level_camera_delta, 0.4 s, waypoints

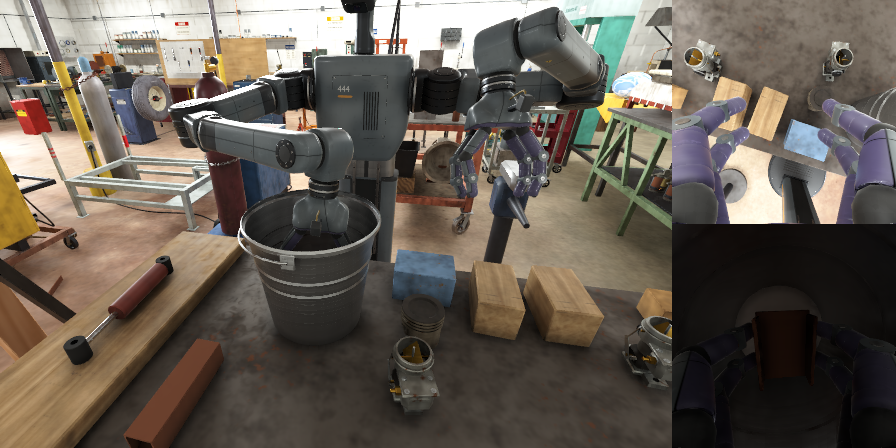R -50 432 577, -12 99 -10, -99 -11 6, 69, tips 22 -43 176, 22 46 175, -22 46 176, -22 -43 175. L 307 249 593, 0 91 -42, -100 -2 -6, 96, tips 22 58 176, 22 -58 176, -22 -58 176, -22 58 176. Camera 558, -1 48 88, 100 1 0

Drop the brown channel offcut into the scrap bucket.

R501569497500500500485t500532490i500450483m500450483r500546484 L500500501500500500501t500500500i500499500m500500500r500500500
